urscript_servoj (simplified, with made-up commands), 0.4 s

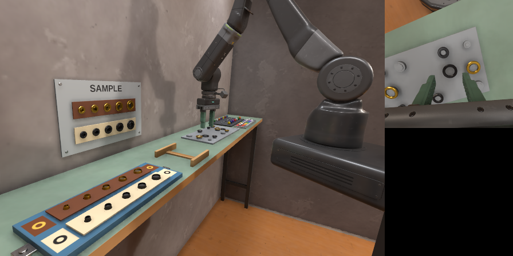R joints -23 48 94 0 39 8, 518 128 63, 0 0 -100, -26 96 0, 48. Torso joints 494. Base. Camera -217 654 244, 83 -51 -22, -51 -86 5
servoj([-0.4078, 0.8328, 1.6343, 0.0071, 0.6757, 0.1343])
rq_move(143)
set_torso([0.494])
set_base([0.000, 0.000, 0.0000])

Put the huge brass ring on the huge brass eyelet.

servoj([-0.1899, 0.8942, 1.4889, 0.0019, 0.7611, -0.3124])
